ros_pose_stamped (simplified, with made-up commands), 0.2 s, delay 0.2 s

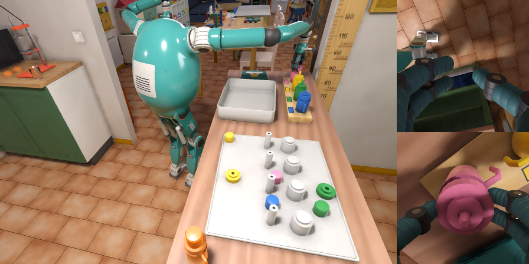R 497 -595 950, 1 -1 -100, -99 12 -1, 47, tips 0 -32 145, 12 32 146, -12 33 146. L 333 328 1097, -1 0 -100, 100 8 -1, 19, tips 0 19 145, 12 -17 147, -12 -17 147. Base. Camera -874 -951 1475, 59 53 -61, 62 -78 -6
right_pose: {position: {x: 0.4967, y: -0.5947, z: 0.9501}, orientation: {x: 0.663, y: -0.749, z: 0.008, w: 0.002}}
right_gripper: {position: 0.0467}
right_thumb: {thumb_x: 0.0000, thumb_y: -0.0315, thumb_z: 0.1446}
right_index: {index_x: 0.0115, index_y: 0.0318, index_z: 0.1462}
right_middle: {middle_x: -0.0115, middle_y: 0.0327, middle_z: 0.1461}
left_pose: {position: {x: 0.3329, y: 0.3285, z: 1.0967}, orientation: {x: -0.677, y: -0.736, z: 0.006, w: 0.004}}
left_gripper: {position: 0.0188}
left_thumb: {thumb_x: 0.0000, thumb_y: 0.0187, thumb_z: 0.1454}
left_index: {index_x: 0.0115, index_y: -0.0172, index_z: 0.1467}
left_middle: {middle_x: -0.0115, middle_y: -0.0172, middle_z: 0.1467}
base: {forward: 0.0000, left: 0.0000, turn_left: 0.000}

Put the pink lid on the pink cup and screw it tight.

right_pose: {position: {x: 0.4950, y: -0.5933, z: 0.9477}, orientation: {x: 0.351, y: -0.936, z: 0.005, w: -0.006}}
right_gripper: {position: 0.0318}
right_thumb: {thumb_x: 0.0000, thumb_y: 0.0065, thumb_z: 0.1278}
right_index: {index_x: 0.0115, index_y: 0.0007, index_z: 0.1363}
right_middle: {middle_x: -0.0115, middle_y: 0.0005, middle_z: 0.1356}
left_pose: {position: {x: 0.3329, y: 0.3286, z: 1.0966}, orientation: {x: -0.677, y: -0.736, z: 0.006, w: 0.003}}
left_gripper: {position: 0.0184}
left_thumb: {thumb_x: 0.0000, thumb_y: 0.0188, thumb_z: 0.1454}
left_index: {index_x: 0.0115, index_y: -0.0173, index_z: 0.1467}
left_middle: {middle_x: -0.0115, middle_y: -0.0164, middle_z: 0.1468}
base: {forward: -0.0001, left: -0.0001, turn_left: 0.000}
